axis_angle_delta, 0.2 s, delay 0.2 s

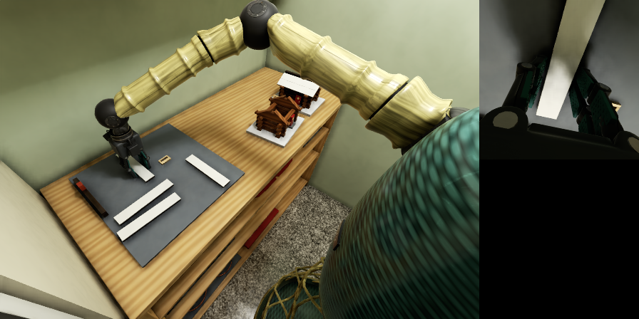R 858 -21 32, 0 0 -100, -17 -99 0, 46. Base. Camera 285 261 639, 33 -61 -73, -87 -50 3

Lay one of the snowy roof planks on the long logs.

position: 0.0 0.0 0.0; gripper: 3.8
base: 0.0 0.0 0.0
